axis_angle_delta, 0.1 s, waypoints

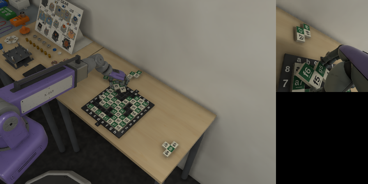R 646 -120 857, -8 -10 -99, 73 -69 1, 55, tips 15 11 122, 24 81 123, 7 81 123, -8 28 65, -17 31 56. Base. Camera -172 -684 1907, 59 32 -74, 50 -87 2

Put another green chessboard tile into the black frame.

position: -5.2 -6.1 -0.4; rotation: -0.03 0.02 -1.00 30.9; gripper: 4.1; thumb: 0.1 1.2 -0.2; index: -0.1 -0.6 0.0; middle: 0.0 -0.8 -0.1; ring: 0.0 0.0 -0.2; little: 0.0 0.0 0.1
base: 0.0 0.0 0.0
